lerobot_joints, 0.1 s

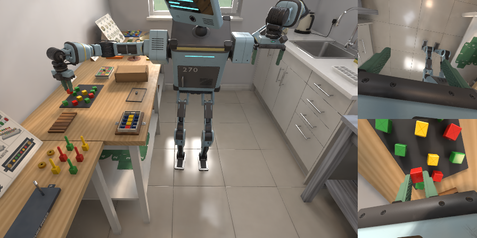R joints -30 83 69 66 -100 100 -20, 299 -772 86, -3 -1 -100, 20 98 -1, 24. L joints 30 129 26 122 -43 90 -140, 332 320 299, 0 0 -100, 0 -100 0, 110. Torso joints 395. Base. Camera 1331 -51 675, -80 -5 -60, -6 100 1
{"right_j1.pos": -29.6, "right_j2.pos": 82.8, "right_j3.pos": 69.3, "right_j4.pos": 65.7, "right_j5.pos": -99.7, "right_j6.pos": 100.0, "right_j7.pos": -19.8, "right_grip.pos": 22, "left_j1.pos": 30.0, "left_j2.pos": 128.8, "left_j3.pos": 26.5, "left_j4.pos": 121.6, "left_j5.pos": -42.8, "left_j6.pos": 89.8, "left_j7.pos": -139.7, "left_grip.pos": 100, "t1.pos": 395.0, "forward.pos": 0.0, "left.pos": 0.0, "turn_left.pos": 0.0}

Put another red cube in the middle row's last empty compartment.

{"right_j1.pos": -35.4, "right_j2.pos": 81.7, "right_j3.pos": 74.9, "right_j4.pos": 78.8, "right_j5.pos": -99.0, "right_j6.pos": 102.5, "right_j7.pos": -10.3, "right_grip.pos": 20, "left_j1.pos": 30.1, "left_j2.pos": 128.9, "left_j3.pos": 26.5, "left_j4.pos": 121.5, "left_j5.pos": -42.7, "left_j6.pos": 89.9, "left_j7.pos": -139.8, "left_grip.pos": 100, "t1.pos": 394.2, "forward.pos": 0.2, "left.pos": -0.1, "turn_left.pos": 0.0}
